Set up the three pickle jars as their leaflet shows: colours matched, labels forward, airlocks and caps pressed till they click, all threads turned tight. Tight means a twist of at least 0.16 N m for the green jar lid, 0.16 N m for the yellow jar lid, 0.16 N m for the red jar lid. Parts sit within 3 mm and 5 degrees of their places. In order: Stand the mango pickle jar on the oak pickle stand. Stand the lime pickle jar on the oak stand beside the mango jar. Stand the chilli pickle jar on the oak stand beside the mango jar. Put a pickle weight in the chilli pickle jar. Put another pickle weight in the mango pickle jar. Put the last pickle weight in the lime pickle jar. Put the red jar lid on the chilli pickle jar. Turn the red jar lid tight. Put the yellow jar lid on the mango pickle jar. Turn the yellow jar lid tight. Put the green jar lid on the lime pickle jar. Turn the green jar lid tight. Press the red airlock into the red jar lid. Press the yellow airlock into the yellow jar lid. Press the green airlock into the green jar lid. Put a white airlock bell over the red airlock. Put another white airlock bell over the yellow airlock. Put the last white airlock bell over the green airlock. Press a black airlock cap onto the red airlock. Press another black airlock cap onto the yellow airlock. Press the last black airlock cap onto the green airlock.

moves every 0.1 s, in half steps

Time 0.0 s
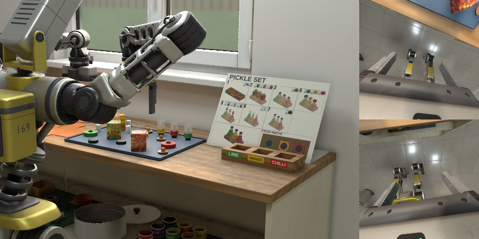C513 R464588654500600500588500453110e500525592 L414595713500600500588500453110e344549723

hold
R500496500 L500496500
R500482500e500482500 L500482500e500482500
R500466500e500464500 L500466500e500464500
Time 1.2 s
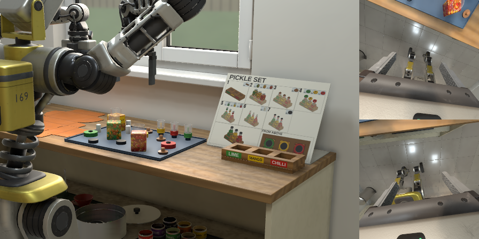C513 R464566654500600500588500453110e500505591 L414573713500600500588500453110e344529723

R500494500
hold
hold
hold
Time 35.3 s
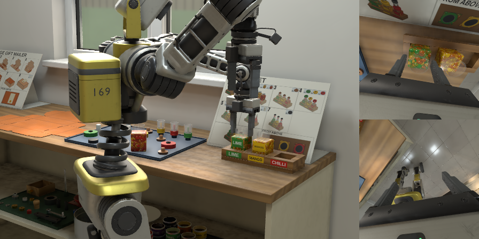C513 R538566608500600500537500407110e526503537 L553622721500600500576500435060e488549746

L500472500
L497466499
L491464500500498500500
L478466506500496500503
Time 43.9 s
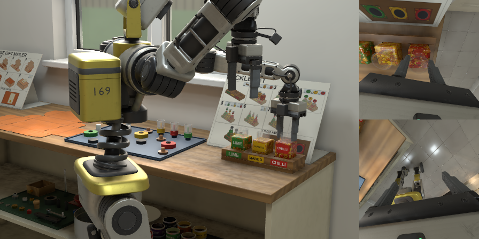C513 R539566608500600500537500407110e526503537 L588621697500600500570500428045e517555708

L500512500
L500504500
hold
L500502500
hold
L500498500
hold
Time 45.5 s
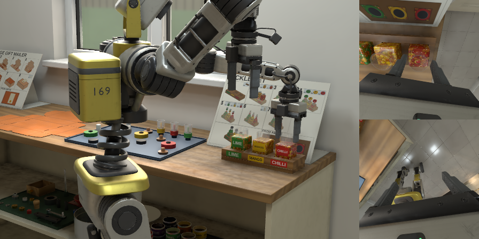C513 R538566608500600500537500407110e526503537 L588620697500600500570500428060e517555708

L486458503500498500500
L468450509500498500468
L442460519500494500500
L420478525500490500500
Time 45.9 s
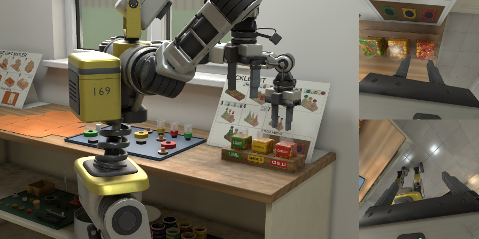C513 R538566608500600500537500407110e526503537 L581610699500600500571500430028e512548720

L402494530498484501500
L390506533498478501500
L384514534499472503500
L382518535499470503500
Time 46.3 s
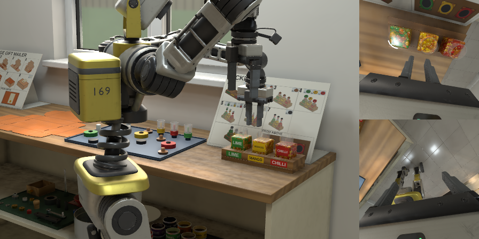C513 R538566608500600500537500407110e526503537 L558611706500600500582500442028e495545740

L383520537500468500500
L381520538500468500500
L380520536499468503500e396504548
L382520535499468503500e393502538
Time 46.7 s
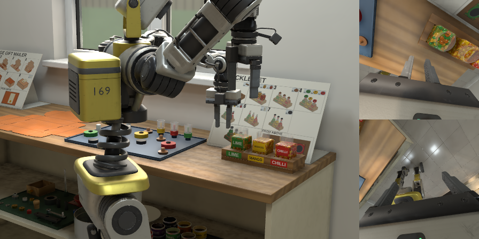C513 R538566608500600500537500407110e526503537 L532615714501600500593499463028e473546754

L383522537501468502500
L383522537500470500500
L382522535498472501500
L384522534499474503500
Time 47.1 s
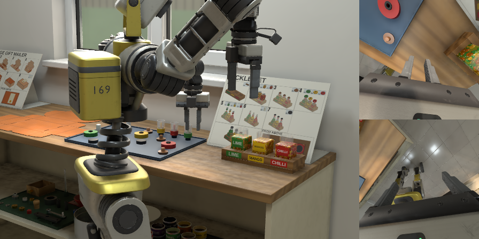C513 R538566608500600500537500407110e526502537 L507619722501600500599499485028e446549759

L390526533501480502500
L402532530501488502500
L426534524501494502500e413514473
L457530513
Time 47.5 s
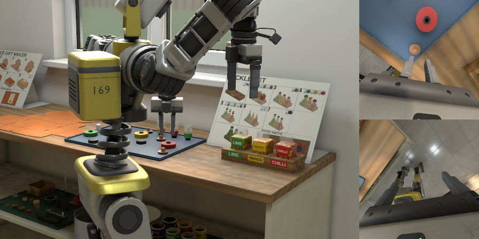C513 R538566608500600500537500407110e526503537 L486626729501600500600499496028e421552754

L481522506
hold
hold
hold
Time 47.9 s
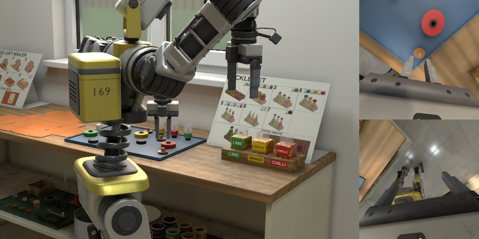C513 R538566608500600500537500407110e526503537 L484629730500600500600500496028e419552753

L502508499
L503520501
L501534502
L500542500
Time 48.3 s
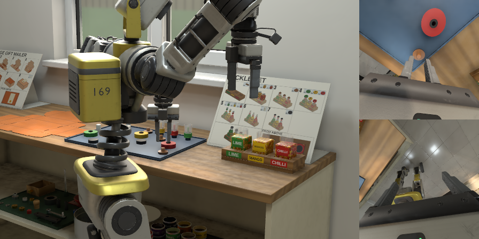C513 R538566608500600500537500407110e526503537 L484633730500600500600500496028e421552754

L499536498
L500524500
L500512500
hold
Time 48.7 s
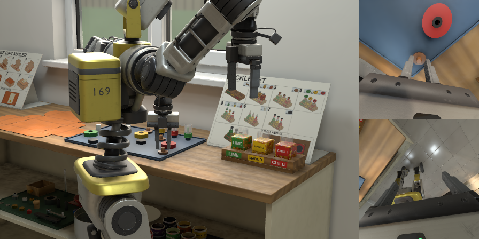C513 R538566608500600500537500407110e526503537 L484639730500600500600500496028e424553755

hold
L500500500500500500481
hold
hold
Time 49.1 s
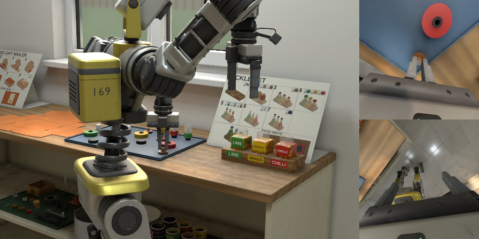C513 R538566608500600500537500407110e526503537 L484639730500600500600500496012e424553755

hold
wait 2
L500484500
L503466501
L519444494
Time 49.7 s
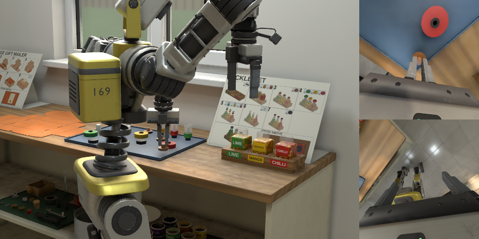C513 R538566608500600500537500407110e526503537 L485634730500600500600500496012e422553754

L541428488
L570430478
Re500498500 L596442471e611480524
L612454466e631470520
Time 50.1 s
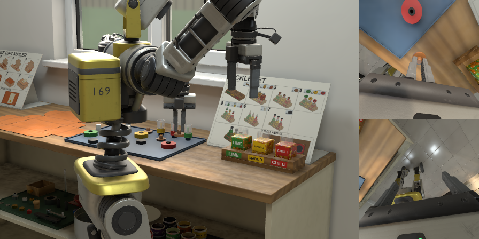C513 R538566608500600500537500407110e526503537 L502619724500600500600500496012e436551758

L616462466
L615468464
L617470463
L617470463499500498500
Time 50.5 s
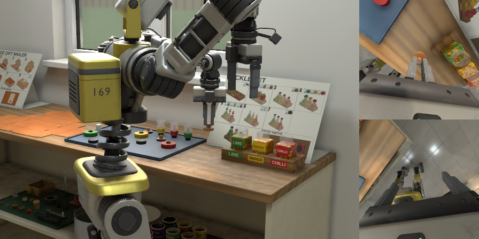C513 R538566608500600500537500407110e525503537 L527612716499600500600501496012e465545756

L617470463
L618470465
L618470465
L617470463e596484434
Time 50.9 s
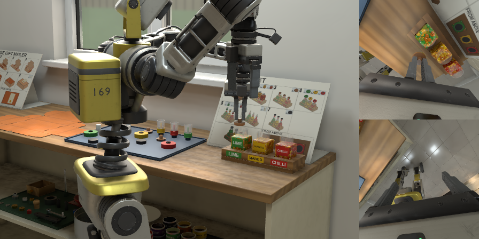C513 R538566608500600500537500407110e525503537 L553605708499600500600501496012e488543745

L615472464
L616476466
L613482468
L599498471
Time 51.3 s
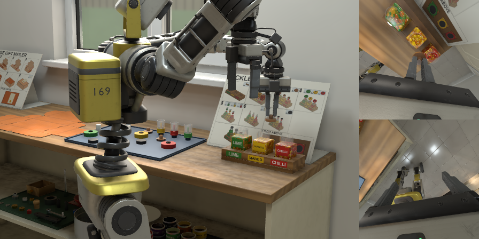C513 R538566608500600500537500407110e526503537 L577601699499600499600501496012e508542726

L584514478
L559526487
L529530495
L510522501
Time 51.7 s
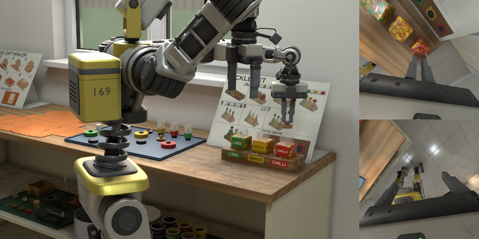C513 R539566608500600500537500407110e526503537 L587606696500600500600500496012e517547710

L502510503
hold
hold
L500514500
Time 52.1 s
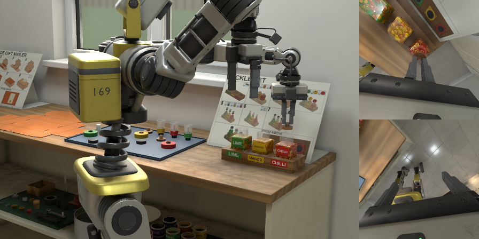C513 R538566608500600500537500407110e526503537 L588607696500600500600500496012e517547710

L501528502
L500540500
L500542500
L500532500
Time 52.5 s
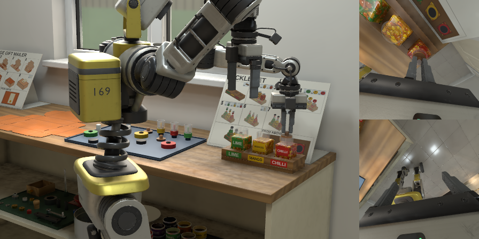C513 R538566608500600500537500407110e526503537 L588615696500600500600500496012e517552709

L500520500
L500508500
hold
hold
L500500500500500500514
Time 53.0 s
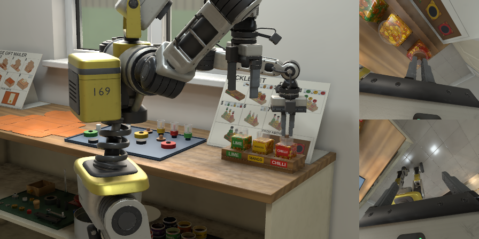C513 R538566608500600500537500407110e526503537 L588617696500600500600500496012e517553709

hold
hold
hold
L500496500
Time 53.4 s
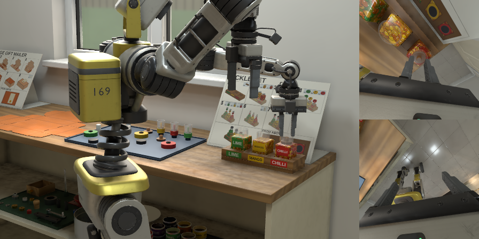C513 R538566608500600500537500407110e526503537 L588617696500600500600500496026e517553709

L500488500
L492472507
L478450517
L453448534500496500500
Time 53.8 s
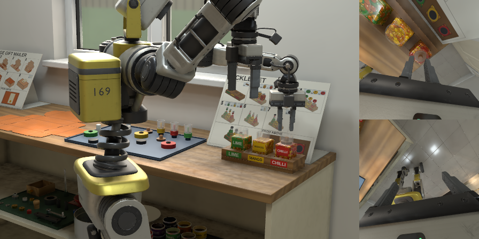C513 R539566608500600500537500407110e526503537 L586611698500600500600500496026e515549713

L425466554500494500500
L405488568500490500500
L395506574498486501500
L393518575498484501500
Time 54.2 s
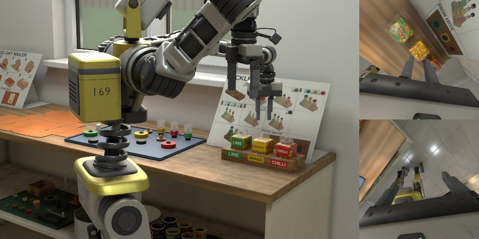C513 R538566608500600500537500407110e526503537 L567607712501600500600499503026e499544737

L391522576499482503500e399498578
L391524576499480503500e397498566
L393524575500480500500
L394524577500482500500
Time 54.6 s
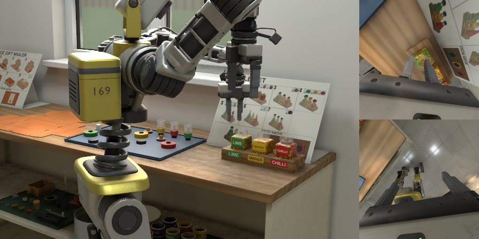C513 R538566608500600500537500407110e526503537 L544612729501600500598499517026e476545752

L394522577499482503500
L393522575499480503500
L393522575501480502500
L394522577501482502500
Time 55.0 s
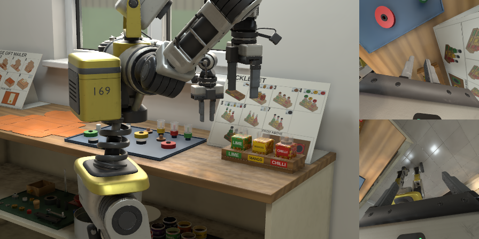C513 R538566608500600500537500407110e526503537 L521616745500600500595500531026e451548758

L393524575500482500500
L393524575500482500500
L394524577501486502500
L401524573501490502500
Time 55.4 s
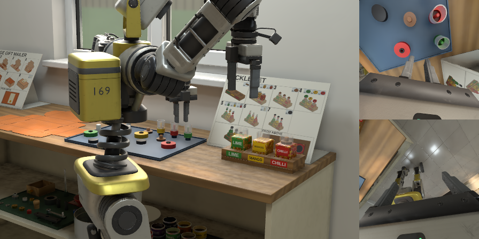C513 R538566608500600500537500407110e526503537 L497621762500600500590500543026e427551756

L408528564500492500500
L426528551
L453526534501498502500
L478520517
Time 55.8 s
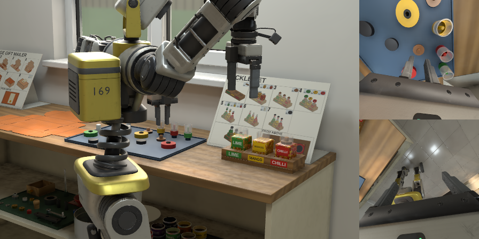C513 R538566608500600500537500407110e526503537 L482627774500600500589500546026e416551752

L492510507
L498502501500500500500
hold
hold
L502508499
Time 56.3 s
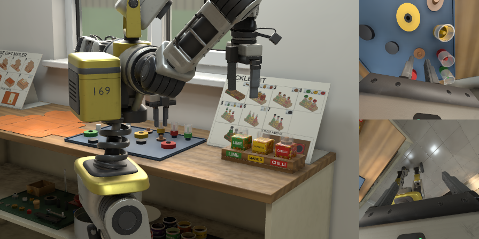C513 R538566608500600500537500407110e526503537 L480629775500600500589500546026e416551752

L502518499
L500534500
L501542502
L501536502
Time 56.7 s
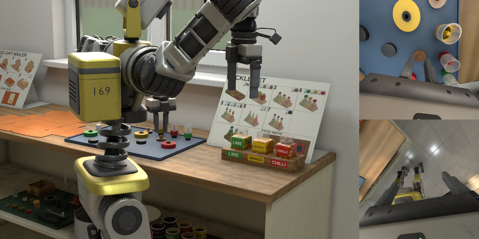C513 R538566608500600500537500407110e526503537 L481635775500600500589500546026e418552753

L500526500
hold
hold
L500500500
L500500500500500500483
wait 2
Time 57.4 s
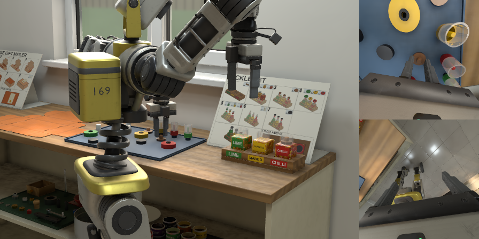C513 R538566608500600500537500407110e526503537 L481639775500600500589500546026e420552753

hold
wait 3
L500500500500500500496
hold
hold
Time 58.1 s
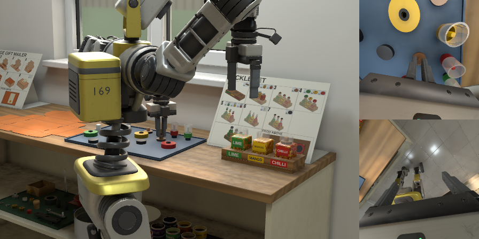C513 R538566608500600500537500407110e526503537 L481639775500600500589500546012e420552753

L500484500
L503468498
L518458487
L537456472
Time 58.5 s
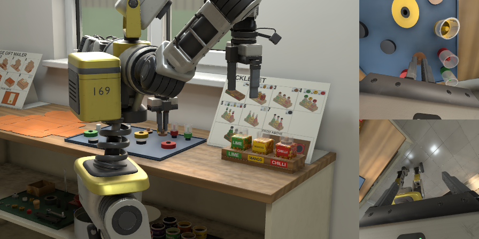C513 R538566608500600500537500407110e526503537 L483632773500600500589500546012e418552753

L564454454
L585454440
L597458431
Re499500498 L600462429e586486522
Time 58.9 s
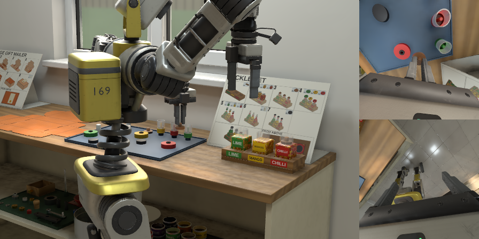C513 R538566608500600500537500407110e526503537 L502622759500600500589500546012e429551756

L600464429e597478516
L601464431
L600468429
L599466427
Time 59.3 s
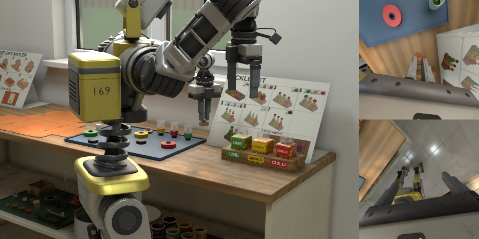C513 R538566608500600500537500407110e526503537 L524614743500600500589500546012e451547758

L597464428
L600464429e605476475
L600466429
L600466429
